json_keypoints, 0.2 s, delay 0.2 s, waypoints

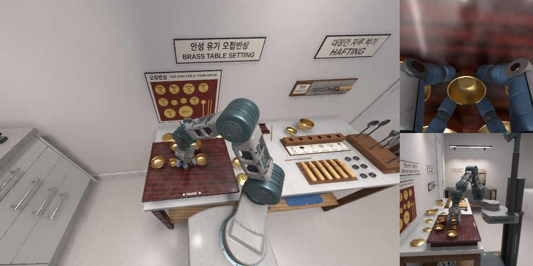R 460 194 94, 14 0 -99, 69 72 9, 49, tips 0 -34 156, 34 0 156, 0 34 156, -33 0 156. Base. Camera 20 155 782, 69 -6 -72, -9 -100 0
{"arm": {"points": [444.1, 194.0, 213.0, 436.6, 169.3, 90.9, 484.0, 218.5, 97.3], "thumb": [0.0, -33.5, 156.4], "index": [34.0, 0.0, 156.3], "middle": [0.0, 34.0, 156.2], "ring": [-33.5, 0.0, 156.4]}, "base": [0.0, 0.0, 0.000]}

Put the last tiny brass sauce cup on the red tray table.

{"arm": {"points": [443.5, 193.2, 212.9, 432.9, 165.2, 90.3, 486.6, 221.2, 97.6], "thumb": [0.0, -38.1, 156.7], "index": [38.4, 0.0, 156.5], "middle": [0.0, 38.7, 156.4], "ring": [-38.2, 0.0, 156.6]}, "base": [0.6, 0.0, 0.000]}
